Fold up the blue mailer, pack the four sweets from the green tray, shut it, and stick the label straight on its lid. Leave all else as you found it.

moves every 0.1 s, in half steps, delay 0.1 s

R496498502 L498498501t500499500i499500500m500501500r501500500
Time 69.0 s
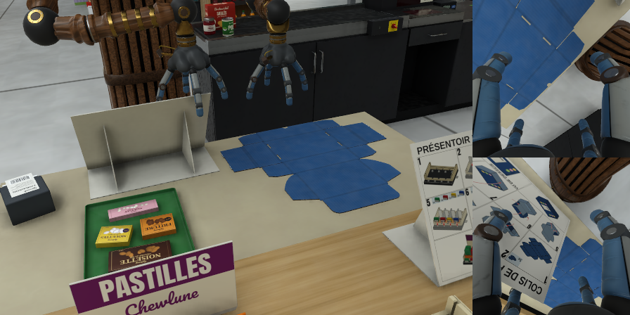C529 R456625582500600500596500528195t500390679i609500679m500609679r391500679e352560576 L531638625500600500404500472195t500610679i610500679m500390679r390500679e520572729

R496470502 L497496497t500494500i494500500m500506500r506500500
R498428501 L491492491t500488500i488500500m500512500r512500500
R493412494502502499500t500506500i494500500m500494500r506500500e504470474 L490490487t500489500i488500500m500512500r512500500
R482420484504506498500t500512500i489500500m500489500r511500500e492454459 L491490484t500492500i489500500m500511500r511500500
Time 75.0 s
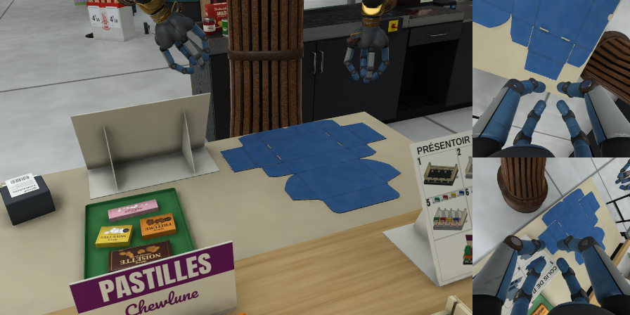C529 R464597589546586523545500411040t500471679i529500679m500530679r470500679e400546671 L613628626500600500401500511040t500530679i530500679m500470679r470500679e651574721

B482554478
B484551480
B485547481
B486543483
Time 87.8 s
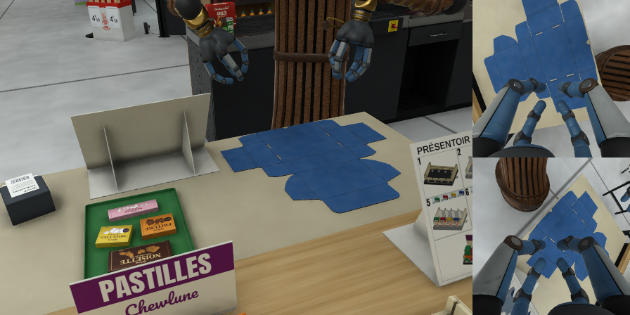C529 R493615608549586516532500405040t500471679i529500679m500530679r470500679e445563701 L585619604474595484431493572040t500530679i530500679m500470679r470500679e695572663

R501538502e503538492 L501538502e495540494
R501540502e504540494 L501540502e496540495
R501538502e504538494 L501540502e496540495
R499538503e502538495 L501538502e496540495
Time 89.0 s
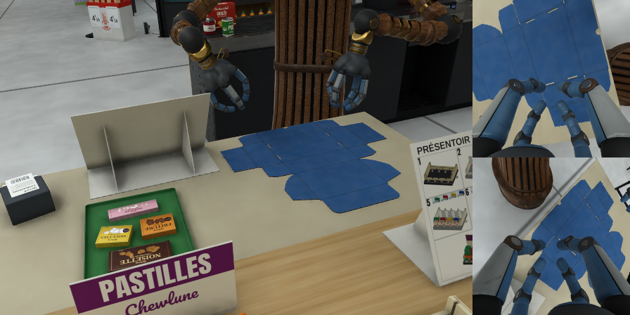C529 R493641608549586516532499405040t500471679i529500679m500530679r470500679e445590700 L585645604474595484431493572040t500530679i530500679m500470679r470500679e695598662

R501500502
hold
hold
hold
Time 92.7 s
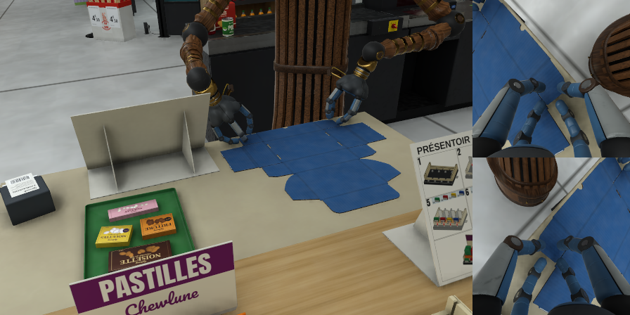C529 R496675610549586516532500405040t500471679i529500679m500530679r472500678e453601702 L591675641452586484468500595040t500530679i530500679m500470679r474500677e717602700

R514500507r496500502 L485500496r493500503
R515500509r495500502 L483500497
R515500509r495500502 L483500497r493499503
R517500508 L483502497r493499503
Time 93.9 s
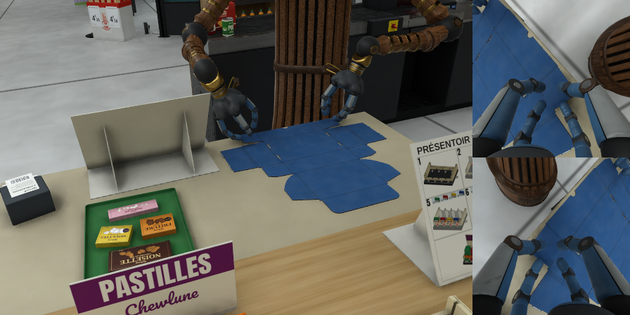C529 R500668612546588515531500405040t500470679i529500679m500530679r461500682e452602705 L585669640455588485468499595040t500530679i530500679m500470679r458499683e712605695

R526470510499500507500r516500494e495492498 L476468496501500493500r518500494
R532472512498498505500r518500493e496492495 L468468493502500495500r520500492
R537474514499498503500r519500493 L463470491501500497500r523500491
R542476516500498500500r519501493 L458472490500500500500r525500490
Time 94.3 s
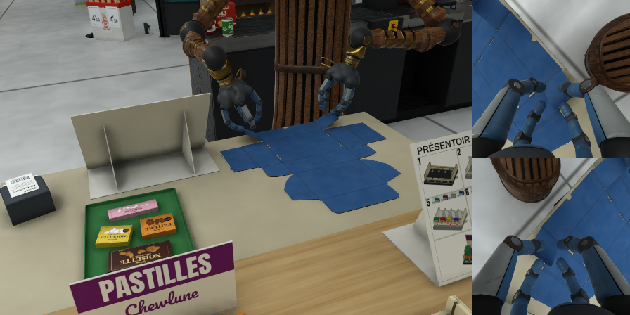C529 R504661613538592512531499405040t500470679i529500679m500530679r466499680e450601705 L582662638462591487468500595040t500530679i530500679m500470679r458500683e707606686

R538486516 L461482491499500503500r526500490
Rr500501501 L480496496499500503500r506500498
Rr491500504 Lr493500504
Rr490500504 Lr489500505
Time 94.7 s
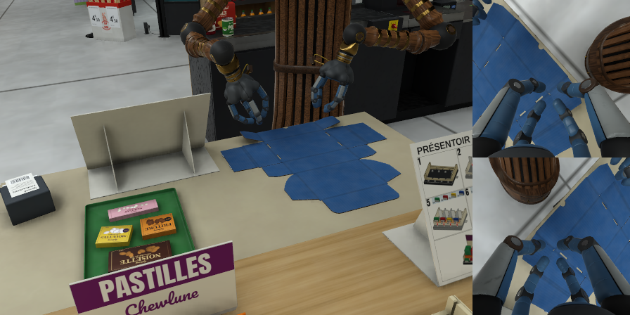C529 R509659615538592512532500405040t500470679i529500679m500530679r481500675e450602706 L576659637462592488468499595040t500530679i530500679m500470679r482500674e700608680

R502496504500500500500r493500502 Lr492500503
Rr496500501
hold
hold
hold
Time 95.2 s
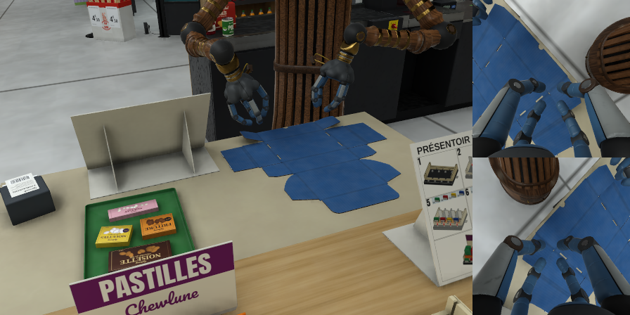C529 R509659615539591513532500405040t500471679i529500679m500530679r471500679e450601706 L577659637461591488468499595040t500530679i530500679m500470679r471500679e701608681

R468494493503502488500t500497500i503500500m500503500r497500500 L533494509494502511500t500502500i502500500m500498500r497500500e560454516
R440490484509502476500t500491500i509500500m500508500r492500500 L564490519491502524500t500508500i508500500m500492500r492500500e615412540
R445498486507502477500t500487500i514500500m500513500r486500500 L560498521493500523500t500513500i513500500m500487500r487500500e602416541
R468512493504500485500t500487500i514500500m500513500r487500500 L538512516497500517500t500513500i514500500m500486500r486500500e558452535
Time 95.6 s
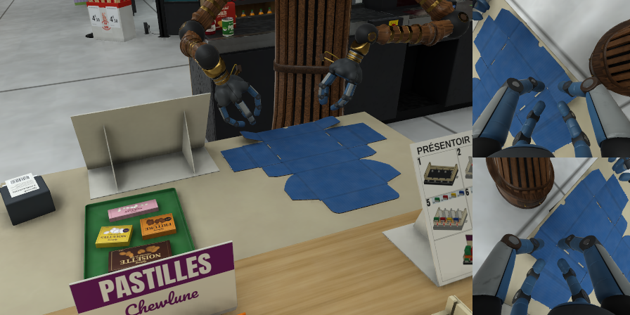C529 R503658613547587515531500405046t500467679i532500679m500532679r468500679e449600705 L583658638454587484469500595045t500532679i532500679m500468679r468500679e713599685

R480522496502500490500i509500500r491500500 L521520508497502512500
R488526497503500492500 L513526505498502510500
R494536501503500492500 L507536506499500507500
R499542503501500493500 L503544503499500507500
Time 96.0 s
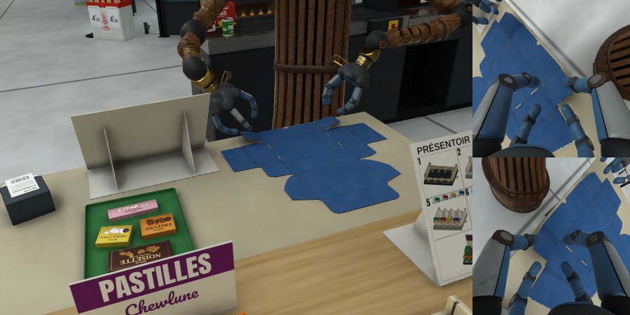C529 R498663611556581518531500405071t500454679i545500679m500545679r455500679e451600703 L589663640445581482469500595071t500545679i546500679m500454679r455500679e722593693

R511538506500500496500 L491538500499500507500
R521526508 L480526496
R527514512500500500500 L471512494498500501500
R533500514t500502500i498500500m500498500r502500500 L465498492t500497500i498500500m500503500r502500500
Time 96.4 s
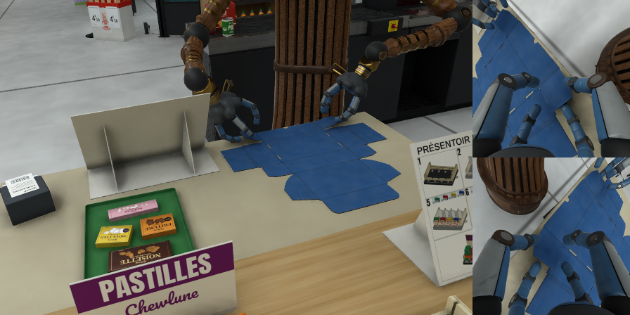C529 R501670612559579519531500405072t500454679i546500679m500545679r455500679e454603703 L586670639442579482469499595071t500545679i546500679m500454679r454500679e720596696

R537470514t500505500i495500500m500495500r505500500e497502508 L462472489t500494500i495500500m500505500r504500500
R542442516t500507500i493500500m500493500r507500500e492498506 L457444489t500492500i493500500m500507500r507500500
R553442520501500497500t500510500i489500500m500489500r511500500e501504506 L447442485499500503500t500489500i489500500m500511500r499500500
R564460524503500492500t500512500i488500500m500488500r499500500e511514506 L436460481497500508500t500494500i488500500m500512500r498500500
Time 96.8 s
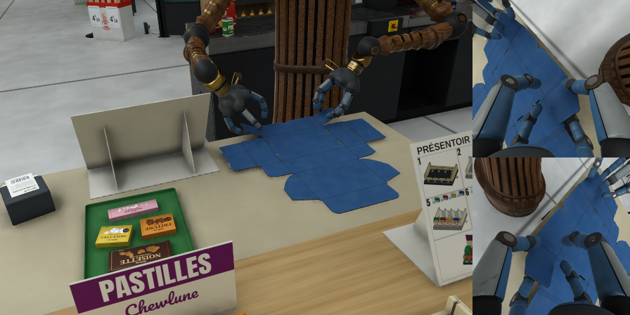C529 R510662615558579519531500405060t500460679i540500679m500540679r459500679e454604705 L577663636441579481469499595059t500538679i541500679m500460679r458500679e715600691

R573486524505500487500t500504497i491500496m500492496r509500496e524522504 L426486479495500513500t500494500i494500500m500506500
R573508524505500482500t500511492i480500488m500480488r523500488e531528506 L428508478494500516500t500499500r501500500
R548512518t500519487i468500478m500469478r541500477 L453510488t500492496i491500495m500509495r514500496
R517504508502500495500t500521488i469500479m500469479r540500475 L484504499497498503500t500483491i476500487m500524487r529500489
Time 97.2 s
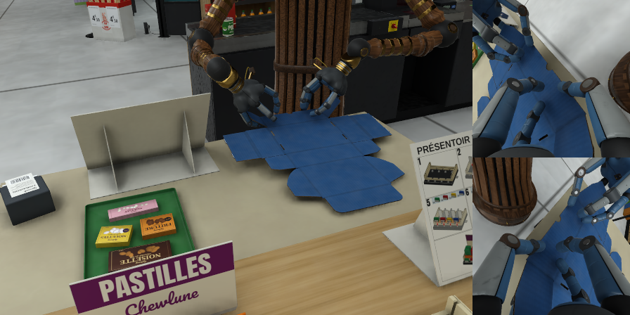C529 R524660620565573521531500405037t500470675i526500675m500527674r465500677e458609708 L563661632435574480469499595044t500532679i532500679m500468679r454500679e704608686

Rt500516492i479500487m500479487r535498478 Lt500474485i464500477m500536477r541500479
R502500504t500510497i488503494m503487494 Lt500475484i468500478m498531479r539501478
Rm504488495r531494481 Lt500476486i482499489m500518489r528505486
Rt500510496i487502493m504486493r532494479 Lt500482489i494495498m505507497r522508489
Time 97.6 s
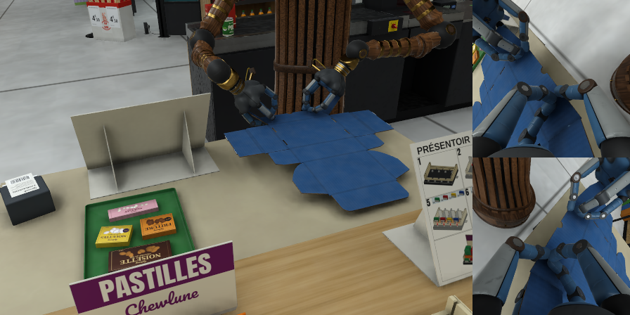C529 R525660620566572522531501405002t500486667i507498663m496507663r477506672e459610708 L561661632434572479469499595007t500522675i505505663m495495664r471495673e703609687

Rt500509496i488502493m503487493r531494480 Lt500486492i500493503m507501502r516509493
R510502507t500507498i491502496m503490496r528494483 L499496498498498501500t500489494i505493504m507497503r511510495
R526502519498506501500t500502500i496502500m503496499r522494488 L515496500498504501500t500495498i510494507m506491506r503510500
R546500534498516501500t500499502i501502503m504501502r518494491 L538498502500512500500t500498500i512495507m504488507r498510502
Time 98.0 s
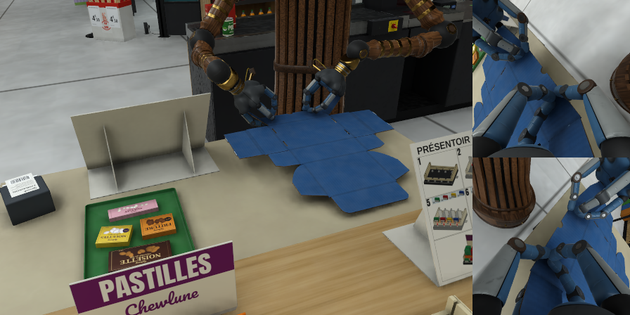C529 R525661620567572521530501405001t500486669i507498665m496507666r477506675e459610708 L562661632434572480471500596010t500522675i508504668m497492668r471497674e704608686

R557500542498520501500t500495504i505502505m504506504r513494494 L551498505500516500500t501500500i512497506m502488506r496507502
R561500542498520501500t500492505i509501506m503510507r507495497 L553498505501518502500t500501500i511499505m500490505r496502501e550424464
R559500539498520501500t500490506i512501506m502512507r503496498 L553498505500518500500t501501500i509500504m500491504r498499501e545418460
R556502536498520501500t500489506i511500505m501511506r502497499 L553498505500520500500t501499499i504500502m500495502r502498500
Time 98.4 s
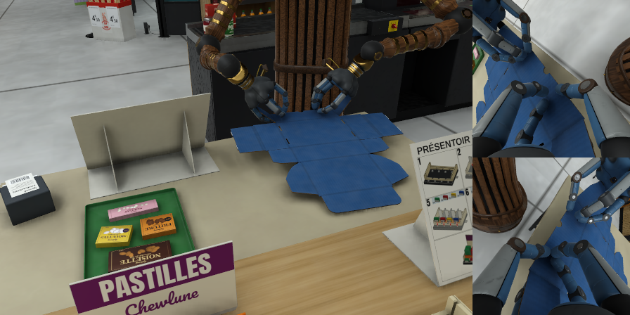C529 R537661628568572511515500401011t500484671i514500672m500514671r474502677e464619720 L573661633432572490484499599027t500526677i522500675m500479675r462503678e715595681

R555502534500520500500t500490505i509500504m500509504r501498499 L552500503500520500500t501495497i497500498m500503498r508498497
R556502536500520500500t500491504i507500503m500507502r501501499e544536553 L553502500500520500500t501491496i490500495m500509496r515498495
R557504533500520500500t500492504m500505502r502500499 L554502502500520500500t501489495i489500494m500511495r516499494
R556504532500520500500i505500503m500506503r501500501 L553504500500520500500t501489494i491500495m500509495
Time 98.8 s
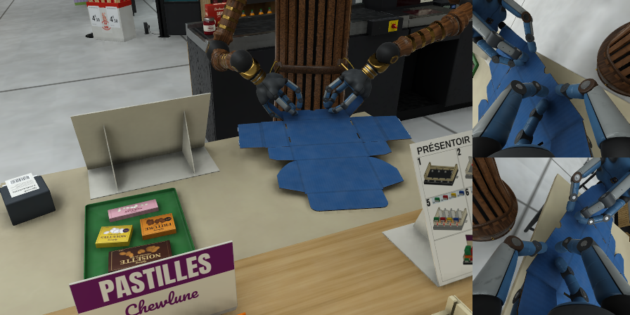C529 R547661634569572501501500400029t500475676i524500676m500524676r469500678e473628733 L583661634431572499498500600025t500525676i520500674m500480674r465501677e723576673

R556506532500520500500t500498502i504500502m500506503r501499501 L554508497499520498500t501493496i498500499m500503498r507502497
R550508528500518500500m499505503 L548508498499516498500t501495498i502500502m500498502r504503499
R527504516m499504502r503498500 L524504500499508498500t501497499i505500503m500495503r502504500
Rr504498499 Lt501497500i505500504m500495504r501503501
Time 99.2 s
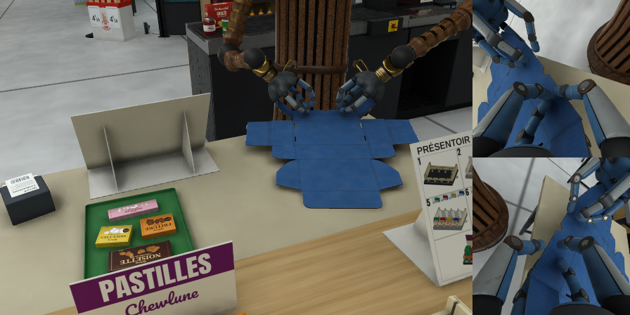C529 R560663639569571489485500401040t500470679i529500679m501530679r467501680e486635745 L595663633431572509513500599017t500522676i515500672m500486672r468500676e726568672

Rr505498499 Lt501499500i506500503m500494503r499502501
R501502502500500500500m498502501 L498500501500500500500t500501501i507500504m500493504r498501501
R510510502r506498498 L510510502t500502501i506500503m500493503r498501501
R519520502 L521520502t500503501i505500502r499500500
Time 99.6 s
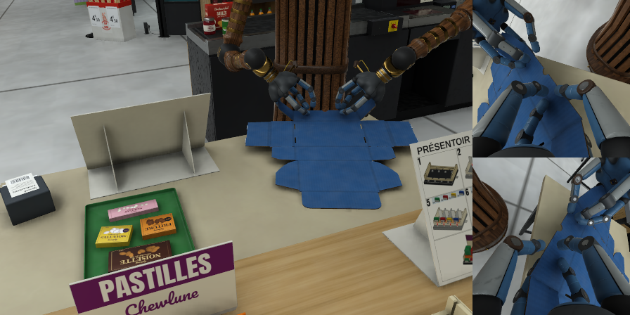C529 R560664639569571489485500401040t500470679i530500679m501530679r469500680e486635746 L595663633430571510514499599024t500522676i522500676m500478676r464501678e726569673

R522524501r505499498 L522526501t500503502i504500501m500496501
R521522502t500498500i503500500m498504500r502500498 L521524502i502500501m500498501r500499500
R512514501t500492500i508500500m498510500r495500498 L512514501t500501500i499500500m500501500r501500500
Rt500487500i513500500m498518499r487500499 Lt500500499r501500500
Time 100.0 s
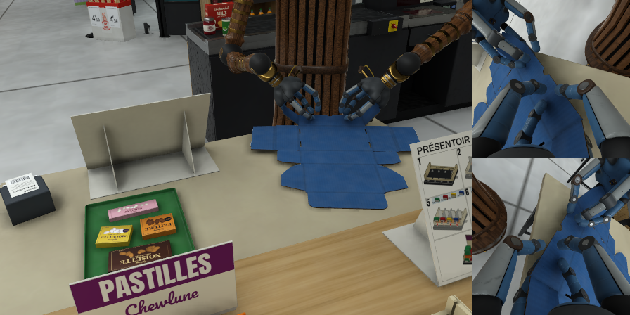C529 R565669639569571490485500401043t500469679i531500679m500532679r470499679e488635746 L600669633430571510514499599029t500523677i526500678m500474678r462501679e727572677

R496500502t500487500i513500500m498520499r483500499 L499500503t500501499i499500499m500500499r499500500
Rm500509500r484501500 Lt500502500i501500500m500498500r498500500
R499500503500498500500i505500500m501501500r488501500 Lt500503501i503500500m500497500r497500500
Rm502496500r492501500 L499498503499500498500t500508501i508500500m500492500r494500500
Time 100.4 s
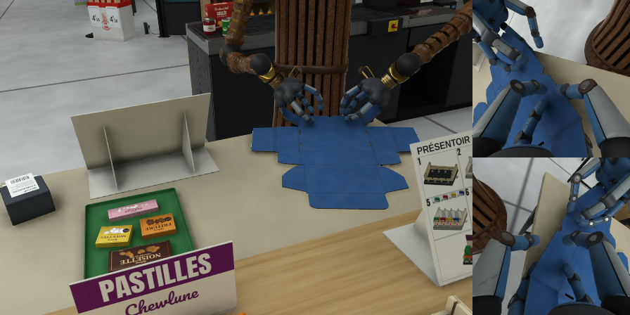C529 R565669639569572490485500401075t500455679i544500679m499549679r453499677e488635746 L600669633431571510514499599030t500524676i525500677m500474677r461501679e727572677

Rm501497500r496500500 Lt500515502i514500501m500486501r487500500
Rr500500501 Lt500518502i517500502m500483502r482499500
Rr501500501 Lr483499499
R495500502r502500501 L503498501499500498500i508500501m500493501r488499500
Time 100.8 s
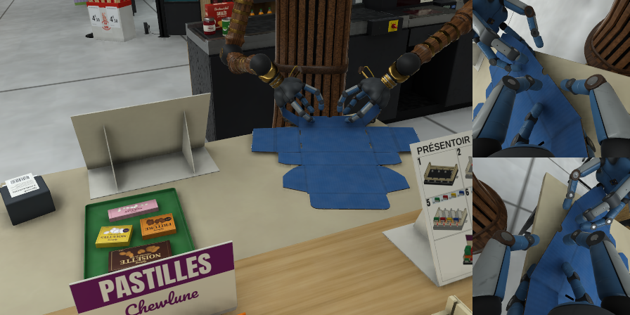C529 R565669639569572490486500401072t500455679i546500679m500546679r448500678e489635745 L600669633431572510514500599062t500541679i540500678m500459678r448500678e727572677

R477502504500498504500r503500501 L523502496498500496500t500502500m500497500r489499500
R456502505501498506500r504500501 L541504494498500495500t500501500m500498500
R450500505501500506500r504500501 L551504492499500494500r491499501e515482513
R449500504501500506500r504500500 L555504490499500494500r491500502e514480511
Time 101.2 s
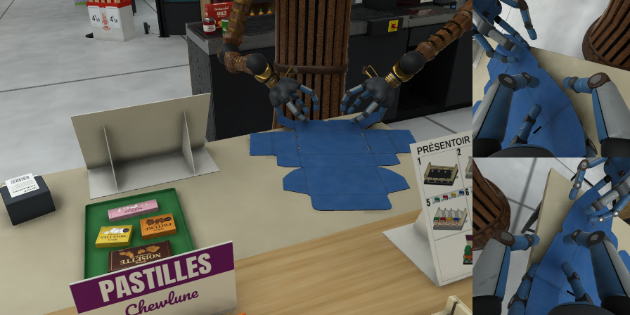C529 R560670639567573491487500401072t500455679i546500679m500546679r451500679e486635745 L605669632433573509514500599070t500545679i545500679m500455679r445500677e729570678

R449500504501500506500 L555504490499500494500e513484514
R449500504501500506500r503500499 L552504489499500494500r491500503e513486514
R448500502r501500500 L554504488e511490515
R449500499502500504500 L554502488500500496500r491500503
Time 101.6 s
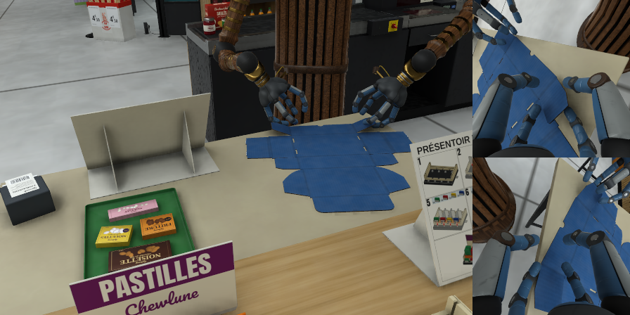C529 R547670640563577491486500401072t500455679i546500679m500546679r455500679e480633746 L618670629436577509514500599071t500545679i546500679m500454679r446500678e732565681

R448498497502500504500r499500500 L551502488500500496500r490500503
R451492494500500504500 L550496484500500496500r490500503
R459466483501500506500 L539470474499500494500
R471444476502500508500 L523446470498500492500
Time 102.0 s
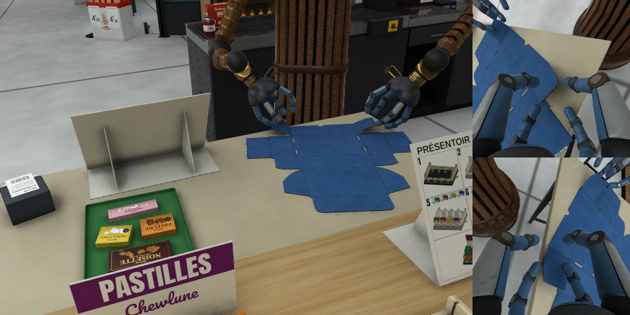C529 R537669639562578491486500401072t500455679i546500679m500546679r455500679e475631746 L628669626439578509514500599071t500545679i546500679m500454679r445500679e735562684

R485458482 L509458481499500494500r504500499e504458480
L502484495r510500498
L499496503r511500498
Lr509500499
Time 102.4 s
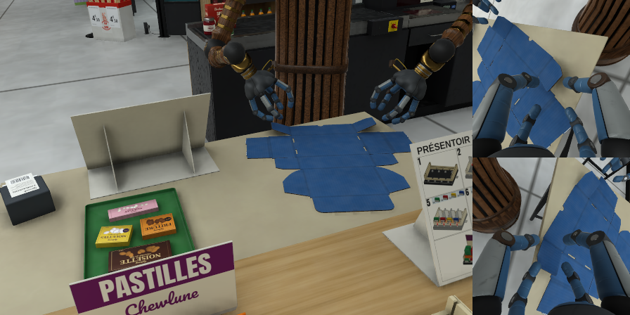C529 R534662635559581492487500401072t500455679i546500679m500546679r454500679e471628740 L631662621442581508514500599071t500545679i546500679m500454679r442500680e736554681

Lr507500500
Lr506500500
R496502502
hold
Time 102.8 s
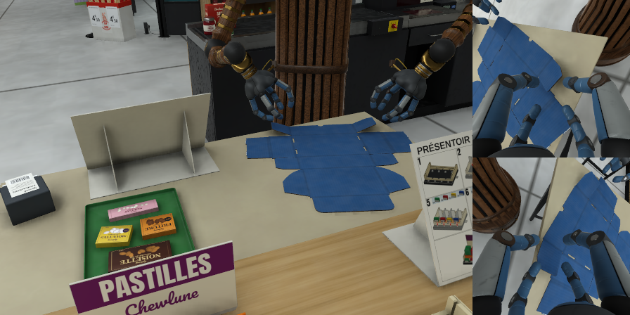C529 R534662635559581492486500401072t500455679i546500679m500546679r454500679e471628740 L631662622442581508514500599071t500545679i546500679m500454679r453500679e736555682

hold
hold
R493498514500504500500 L479500488493512494500t500494500i494500500m500506500r506500500
R490496522500506500500 L459502473485522487500t500489500i488500500m500511500r511500500
R490498516 L449502466484526483500t500489500i488500500m500512500r512500500
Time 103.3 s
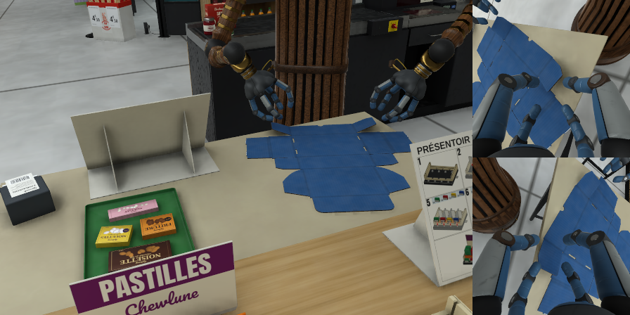C529 R533662636559581491485500401072t500455679i546500679m500546679r454500679e472629742 L630662620443582508517502599069t500544679i545500679m500455679r455500679e735554679

L451500465484526483500t500492497i488500496m500512496r512500496
L452500467484526485500t500498500i498500500m500502500r502500500e448476416
R501498502 L452500467483526486500t500497499i494500498m500505498r505500498
L453500469483526486500t500487495i482500492m500518492r518500492
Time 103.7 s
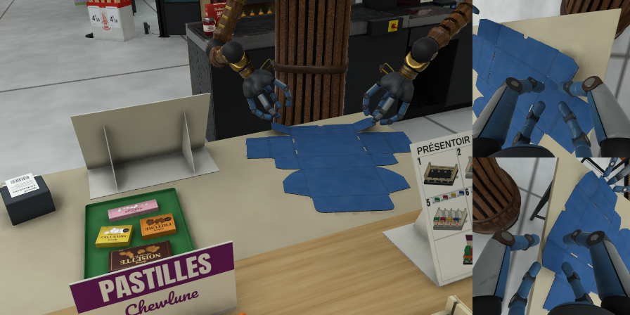C529 R532662637558581490484500401072t500455679i546500679m500546679r454500679e472629744 L619663612455589509537510592045t500533677i531500677m500468677r468500677e725550660

L453500469483526486500t500499499i497500499m500502499r502500499
L453500469484526485500t500493497i490500496m500510496r510500496
L453502469484524483500t500508504i512500506m500489506r489500506e432480432
L449506466484522483500i510500504e423484432
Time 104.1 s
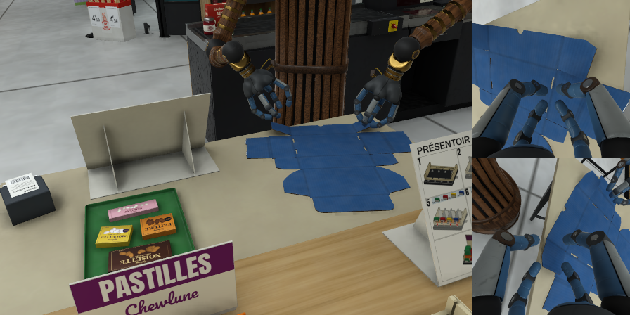C529 R532662637558581491484500401072t500455679i546500679m500546679r454500679e472629744 L609664605466594506557516581031t500527676i523500675m500476674r476500674e712546645

L447512465487520482500r491500504
L441526461492512477500t500502501m500496501
L437536458495506474500
L444540464498502477500e382518444
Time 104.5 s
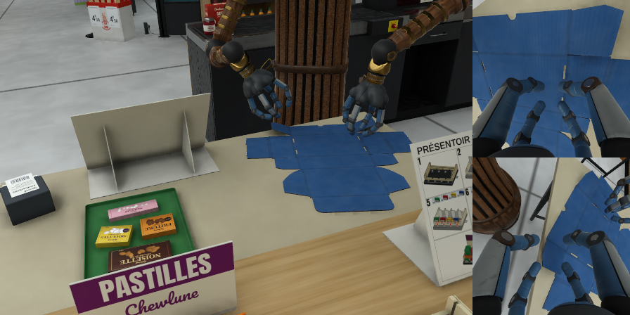C529 R532662637558581491484500401072t500455679i546500679m500546679r454500679e472629744 L600667597479598501569514571045t500533679i532500678m500468679r468500679e694545631

L457538473498500481500
L476532487
L493526499
L504518505498504501500
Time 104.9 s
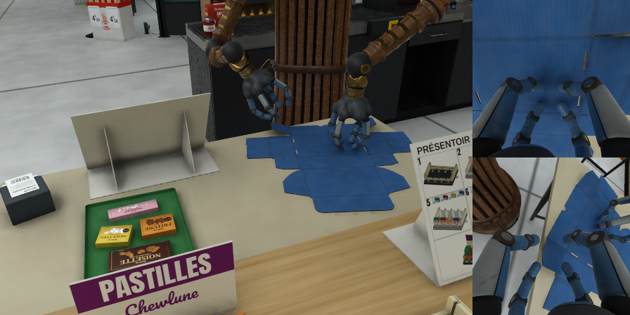C529 R532662637558581491484500401072t500455679i546500679m500546679r454500679e472629744 L589676589494600501572504569046t500533679i533500679m500467679r468500679e674548622

L504518505498508501500r499500501
L506516504499510503500
L507516506501510502500t500503502r499501502
L507516506502510504500t500504502
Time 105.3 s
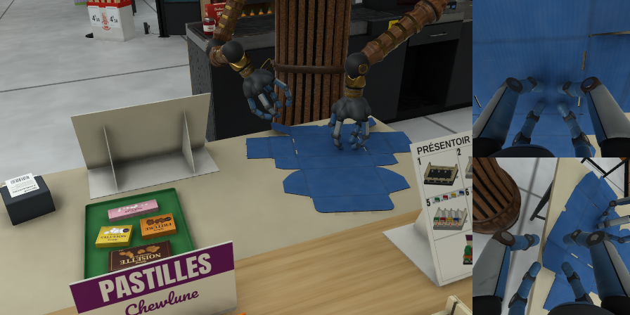C529 R532662638558581490484500401072t500455679i546500679m500546679r454500679e472629744 L589676590496600500575503567043t500530677i533500679m500467679r468499678e673549622

L508516507500510504500t500506503
L509516509500510504500
L509516509502510504500t500507504r497501503
Lt500508504r496501503
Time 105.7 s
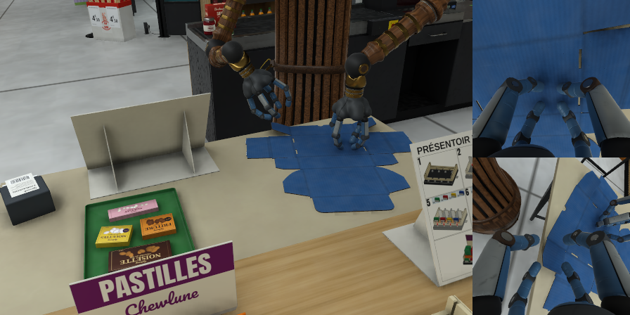C529 R532662638559581490484500401072t500455679i546500679m500546679r454500679e472629744 L590677590496600500580504560042t500529677i533500679m500467679r469500678e674548622

L506518508t500510504
L506520508t500511504
Lr495502503
Lt500512505r495502504
Lt500513505r494502504
L508520507
Lt500514505r493501504
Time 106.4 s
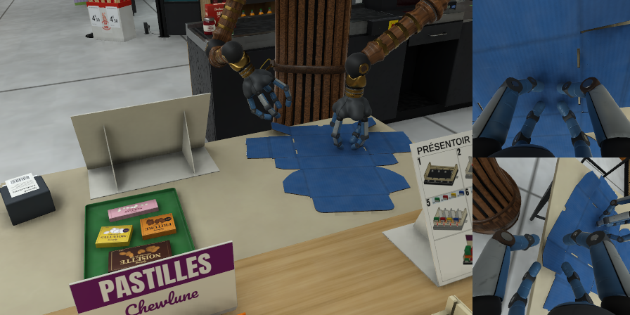C529 R532662638559581490484500401072t500455679i546500679m500546679r454500679e472629744 L590676590496600500581504558043t500530677i533500679m500467679r469500678e674548622

R503498501
R504498500 Lt500515506r492501504
R504498500 Lt500515506
Lt500516506r491501504
Lt500517506
Lr490501504
R494500487500496500500 Lt500518506
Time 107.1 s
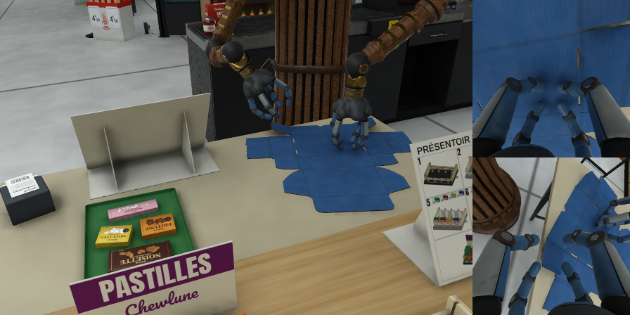C529 R532661638559581490484500401072t500455679i546500679m500546679r454500679e472629744 L590676590496600500581504558043t500530678i533500679m500467679r469500678e674548622

R482504464499486498500
R474508448498480496500 Lt500519506r489500504
R479520455498484496500 Lr489500504
R489532470499490498500 Lr488500505
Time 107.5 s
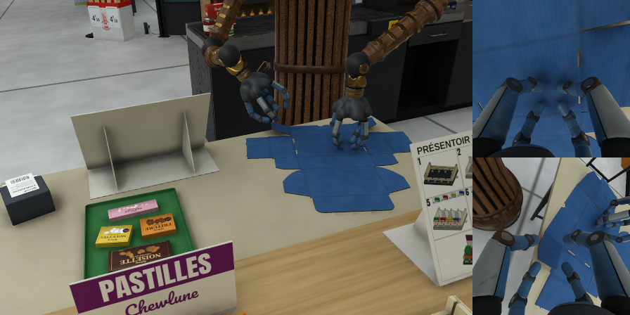C529 R529663631560580496493500400072t500455679i546500679m500546679r454500679e467625734 L590676590496600500581503558044t500531678i533500679m500467679r469501678e673548622

R505534487 L509520509502500504500
R521528497498498501500 Lr487499505
R533516500498500501500 Lt500518506
R540502501t500503500i498500500m500498500r503500500e509504491 Lr487499505
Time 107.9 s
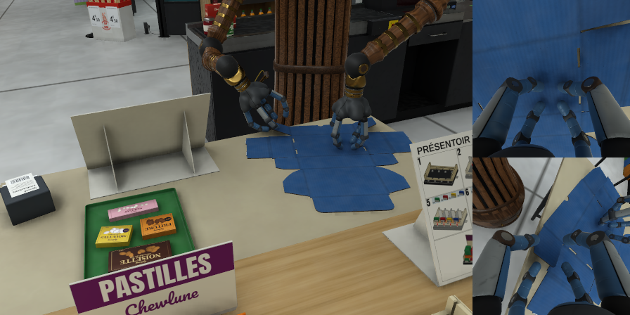C529 R529669627561579499499500400072t500455679i546500679m500546679r454500679e467624729 L589676590496600500582503558045t500532678i533500679m500467679r469501678e673548622

R545472502t500505500i496500500m500495500r505500500e502498486 Lt500517506e502512504
R548442500t500507500i494500500m500493500r507500500e499494478 Lr486499505
R561442499500500496500t500511500i489500500m500489500r501500500e506496475
R575460501500500491500t500511500i489500500m500488500e519504480 Lt500516506
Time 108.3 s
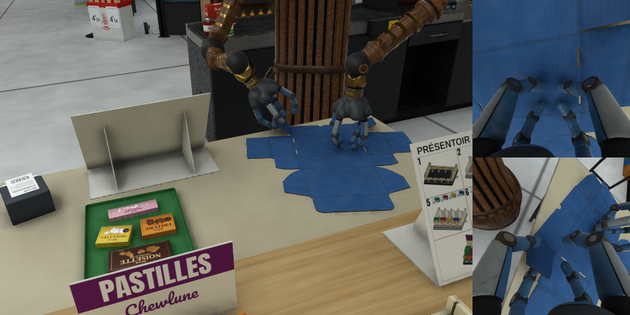C529 R537666627561579499498500400065t500458679i543500679m500543679r457500679e468624727 L590676590496600500582503558045t500532678i533500679m500467679r469501678e673547621

R581492500500500485500t500505500i494500500m500495500e534514493 Lr485498505
R580522501499500478500t500503500i495500500m500495500e546522503
R568548500499500474500t500503498i496500498m500496498r506500498 Lr485498505
R553562500499500474500t500507497i492500496m500491496r511500496 Lr485498505
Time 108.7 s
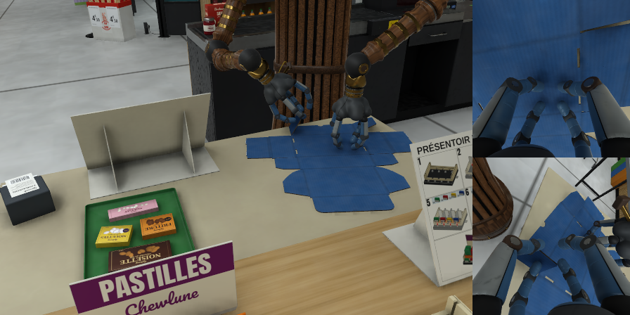C529 R556661626569572499498500400044t500469679i533500679m500533679r456500679e475626725 L590676590496600500582503558045t500532678i533500679m500467679r468501679e673547621

R531546501499500483500t500507497i492500496m500491496r512500496 Lt500515506
Rt500505498i493500497m500493497r508500498 Lr484498505
Rt500504499i495500498m500495498r502500500
Rt500503499i495500498m500495498r501500500
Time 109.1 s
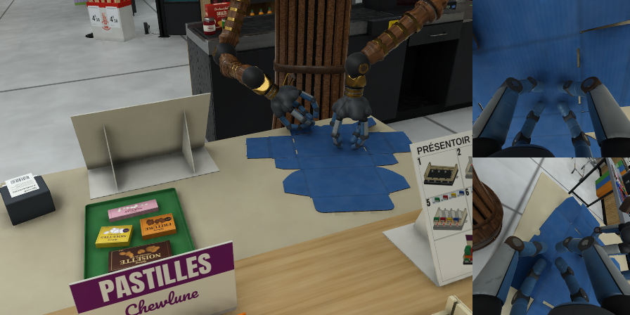C529 R563669626577564499499500400029t500476676i525500675m500524675r471500674e482630728 L590676590496600500582503558045t500532678i533500679m500467679r468500679e673547621

Rt500503499i495500498m500495498r502500500
Rt500503499i494500498m500494498r503500500 Lt500515505
Rt500491504i510500506m500511506r495500506
Rm500512506r493500507
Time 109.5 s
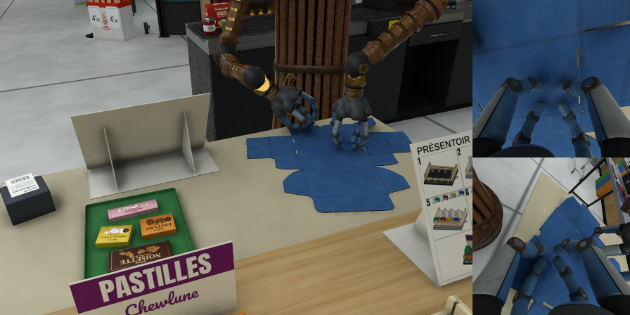C529 R563670626577564499498500400019t500480675i519500673m500518673r475500673e482630728 L590676590496600500582503558045t500532679i533500679m500467679r467500679e673547621

Rm500511505r492500507 Lt500514505
Rr493500505
Ri501500500r493500503
hold
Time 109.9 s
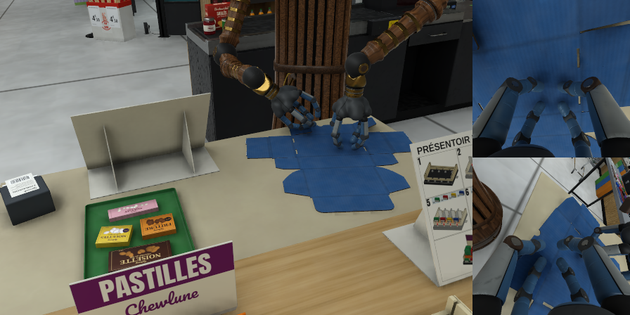C529 R563669626577564499498500400039t500470679i530500679m500529679r472500680e482630728 L590676590496600500582503558045t500532678i533500679m500467679r467500679e673547621

R500500500r493501502
R489480501501500506500
R477456502500500515500r493501502 Lr486499505
R463450501499500518500r496500500
R452458502499500518500r500500499e457476482 L508518507t500513504
